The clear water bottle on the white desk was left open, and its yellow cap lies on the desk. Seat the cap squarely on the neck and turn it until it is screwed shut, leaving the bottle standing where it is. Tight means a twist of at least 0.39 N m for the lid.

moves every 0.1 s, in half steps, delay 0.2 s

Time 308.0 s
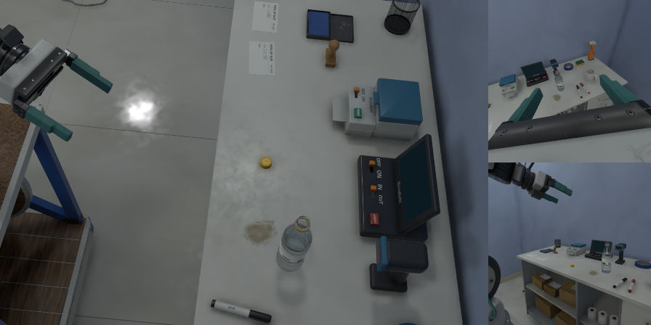C559 R451683380585535460462488408110

hold
R512504507496498502500
R531510517492494506500
R551520528487490513500
R568528539483488517500
R576540547481486517500
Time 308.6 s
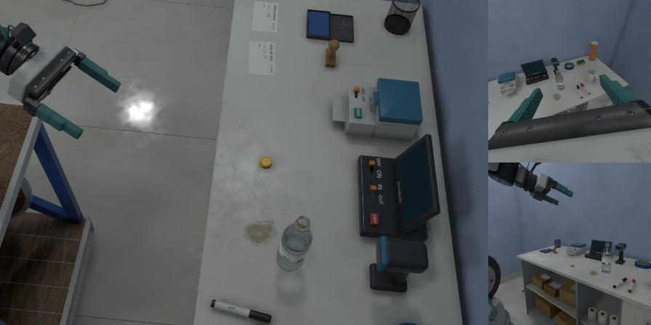C559 R456685383585537461466482408110

R578546548481486517500
R574552547481486519500
R570556545481484519500
R566560545483484517500
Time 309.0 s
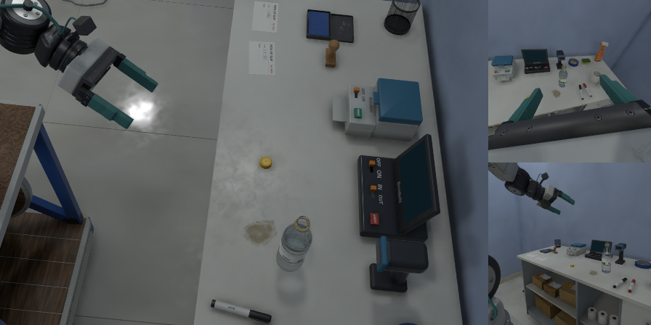C559 R473694393583543464478465409110

R562564545485484517500
R558568545485484517500
R554572544485484517500
R548570540487486515500
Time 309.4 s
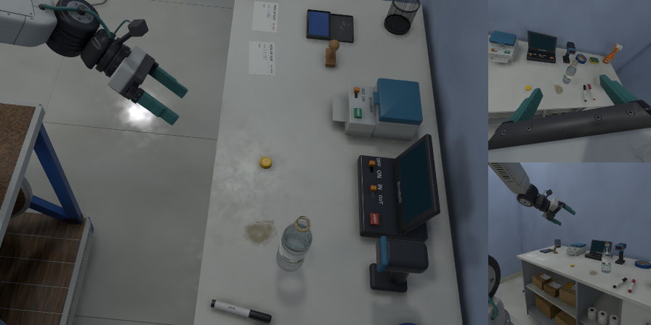C559 R487708403581549467495451413110

R540562532489488513500
R527546523490490508500
R517530515494494506500
R506516510498496504500
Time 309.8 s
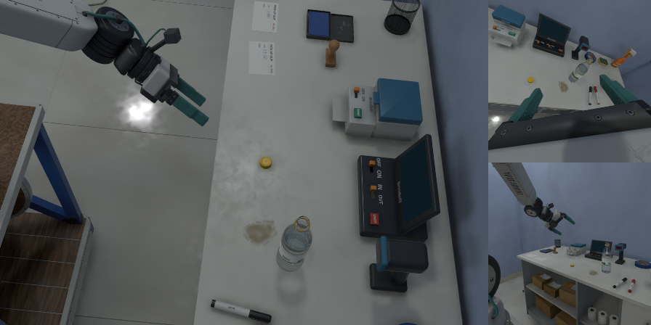C559 R497723411578555470509442419110

R502506504
R500500500
hold
R500500500
hold
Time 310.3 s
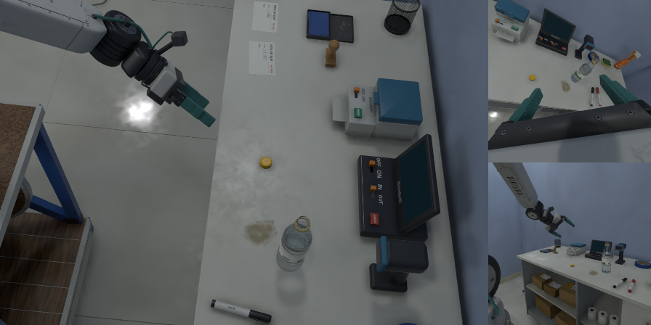C559 R498726413578556471512441420110

hold
R502502502500500500460
R514516507504504498460
R529536515508506496460
R545560524514510495500
R555576532518514493465
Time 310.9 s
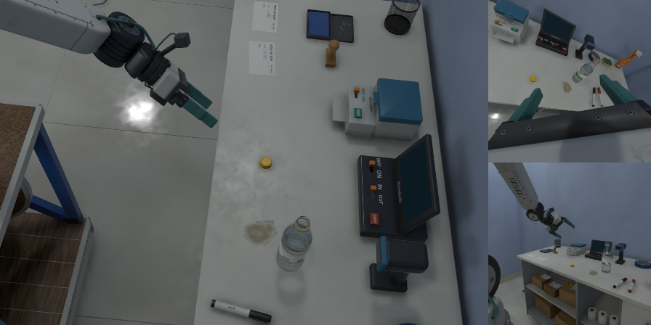C559 R501728414578556471510443418101

R558586533520514491500
R553588532520514491500
R549592530522514493500
R547594530522516493500
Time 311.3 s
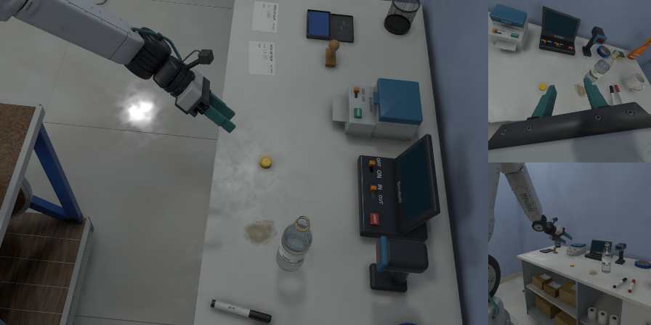C559 R512745421578556470499454411051

R545594528522516491500
R543596526524516491500
R539598522526518489500
R537596520528520489500
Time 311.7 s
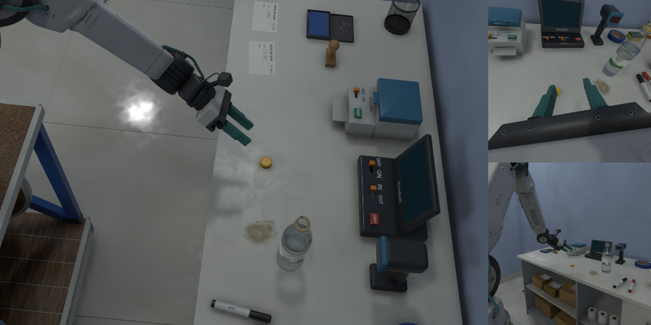C559 R523766427577556470485470406051

R533584515528520489500
R526568507524518491500
R516546501518512493500
R510524500512508495500
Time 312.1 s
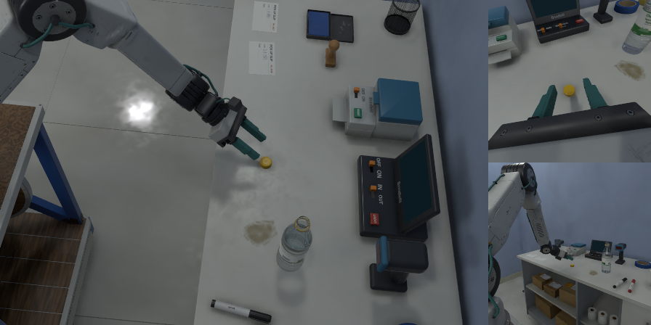C559 R531786431577556469469491405051

R504510500508506498500
hold
R500500498
hold
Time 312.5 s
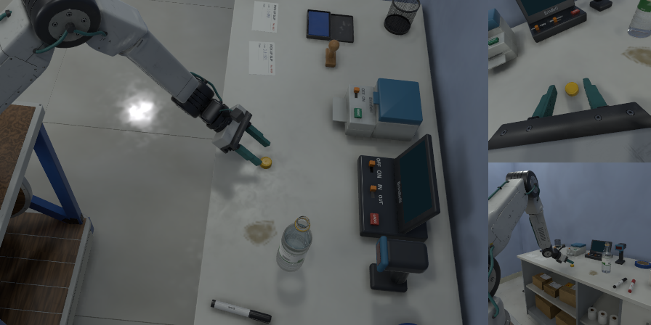C559 R533792431577556469463499407051

hold
R500498500
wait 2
R506512498
R512526495502500498500
R516530495
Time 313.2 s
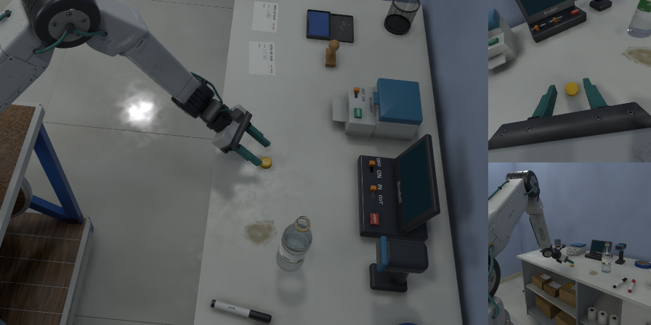C559 R533792431577556469463499407051

R514526495
R508518496
R504512498
R502504500
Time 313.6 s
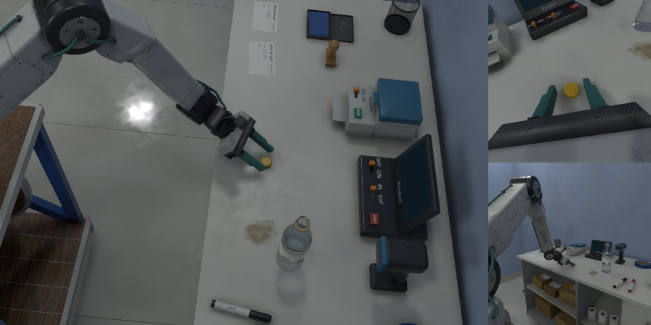C559 R536797430577556470463501407051

hold
R500498500500500500460
R500500500500500500460
R500500500500500500460
hold
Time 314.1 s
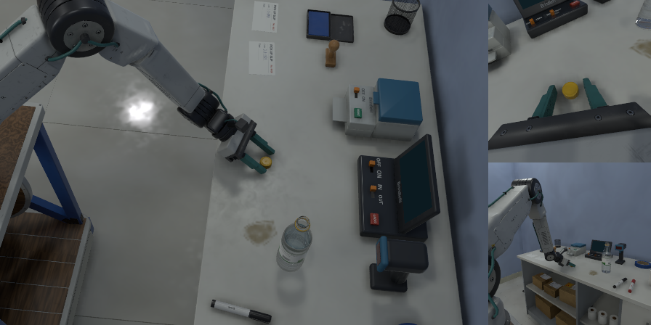C559 R536799430577556470463500407051

R500498500500500500467
hold
R500500500
hold
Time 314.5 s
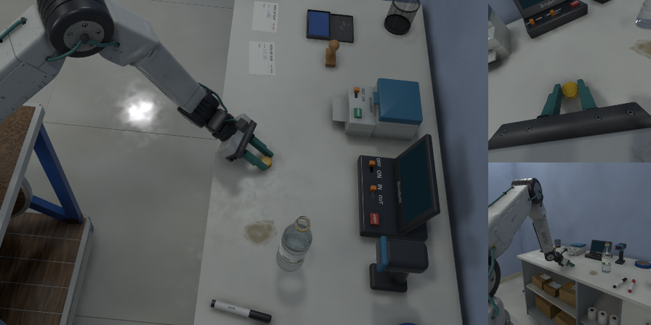C559 R536799430577556470463500407030

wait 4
R500476500
R500450498500502500500
R500422494500504500500
R501404488500506500500
R503396480500506500500
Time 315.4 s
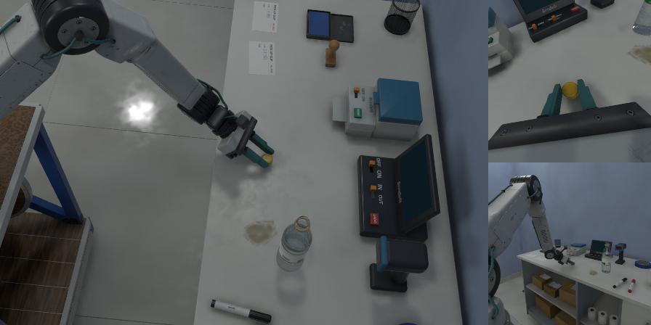C559 R536793429577556469463501407030

R505398474498506502500
R508400464498508500500
R510404454500508500500
R511412443500508500500
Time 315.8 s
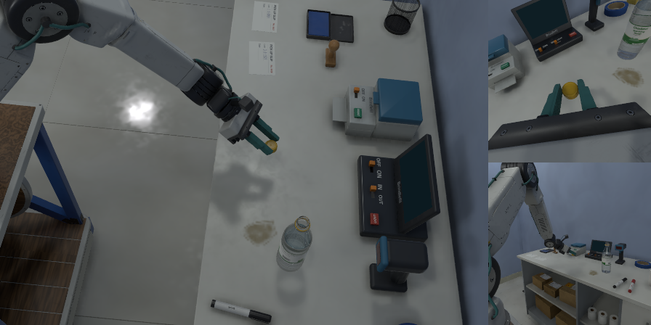C559 R537772425576556466459500409030

R513416433500508500500
R515426423500508500500
R516434417500508500500
R520446411500506500500
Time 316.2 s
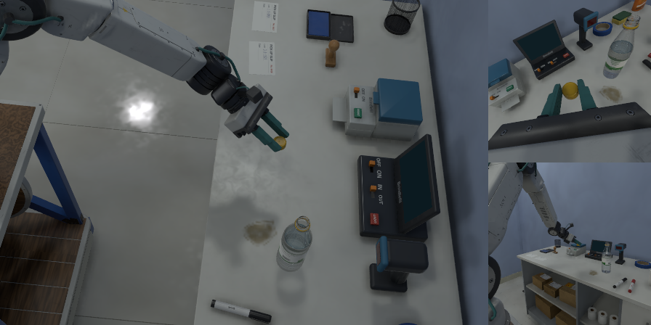C559 R540752413573556462454500411030

R520456405500506500500
R520466401500508498500
R519476397498510498500
R521492397498508500500
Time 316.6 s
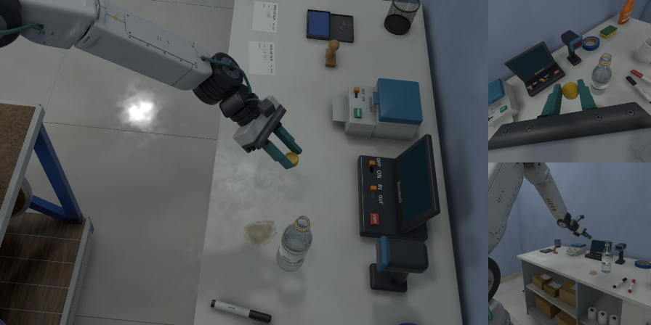C559 R544740394571557458449500414030

R519506399500508500500
R516520419500510500500
R509528444500510500500
R505528470
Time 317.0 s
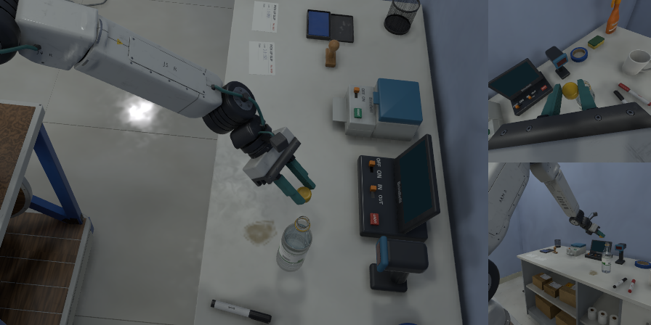C559 R549737371569556454444500417030

R501516488
R500508498500502500500
hold
hold
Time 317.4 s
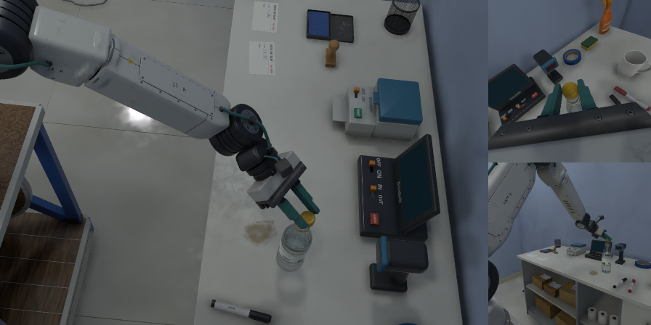C559 R550743363566556451440500420030

hold
hold
R500500500
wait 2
R496504504
R492508508500500498500
R494510506
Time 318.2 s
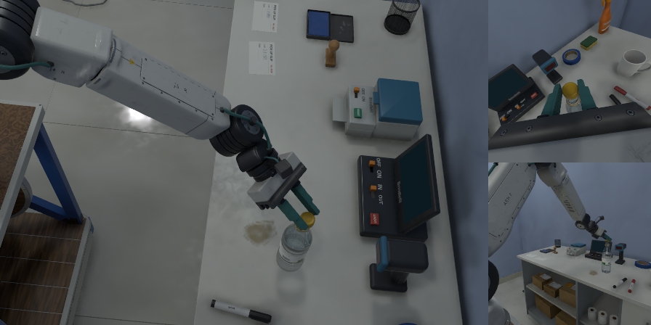C559 R550743363566556450440500420030

R498510500
R500512500
R498512500
R498514500
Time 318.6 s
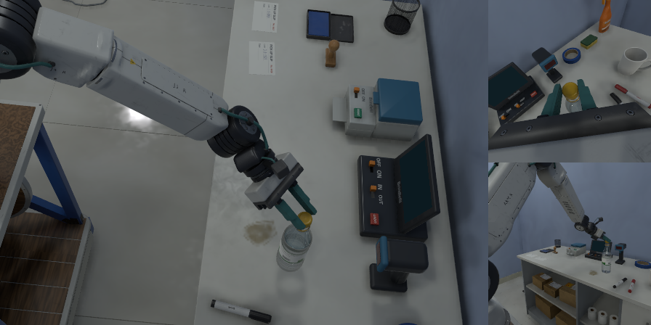C559 R549745364567555450440501420030

R500512500
hold
R500508500
hold
